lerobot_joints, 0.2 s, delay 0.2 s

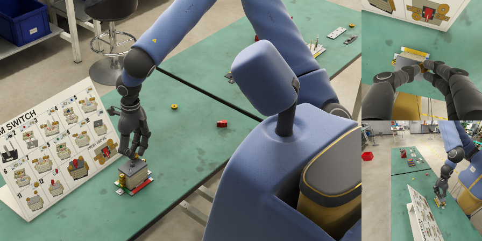R joints 132 11 -118 123 -52 26 -86, 556 74 107, -1 0 -100, 28 -96 0, 5, tips 0 -14 175, 15 12 177, -15 14 177. Torso joints 559. Base. Camera -477 835 1236, 57 -54 -62, -69 -73 0
{"j1.pos": 132.2, "j2.pos": 10.5, "j3.pos": -117.5, "j4.pos": 122.6, "j5.pos": -52.3, "j6.pos": 25.7, "j7.pos": -85.7, "grip.pos": 3, "thumb_x.pos": 0.0, "thumb_y.pos": -14.0, "thumb_z.pos": 174.9, "index_x.pos": 15.2, "index_y.pos": 12.3, "index_z.pos": 176.5, "middle_x.pos": -15.2, "middle_y.pos": 14.3, "middle_z.pos": 176.9, "t1.pos": 558.9, "forward.pos": 0.0, "left.pos": 0.0, "turn_left.pos": 0.0}

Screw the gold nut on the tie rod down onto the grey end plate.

{"j1.pos": 129.2, "j2.pos": 12.0, "j3.pos": -114.4, "j4.pos": 122.1, "j5.pos": -56.5, "j6.pos": 25.0, "j7.pos": -40.8, "grip.pos": 1, "thumb_x.pos": 0.0, "thumb_y.pos": -11.7, "thumb_z.pos": 174.9, "index_x.pos": 15.2, "index_y.pos": 11.6, "index_z.pos": 176.4, "middle_x.pos": -15.2, "middle_y.pos": 11.2, "middle_z.pos": 176.8, "t1.pos": 558.5, "forward.pos": 0.0, "left.pos": 0.0, "turn_left.pos": 0.0}
